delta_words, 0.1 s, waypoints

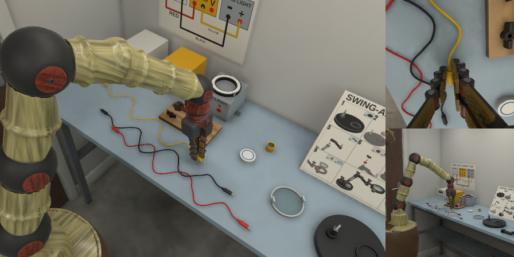R 83 801 615, 8 100 -2, 67 -4 75, 10. Base. Camera 843, 7 74 67, 100 -9 0

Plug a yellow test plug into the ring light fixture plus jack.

R right 1 up 31 away 9 tipaway 5 ccw 10 tipright 7 close 10 B500500500
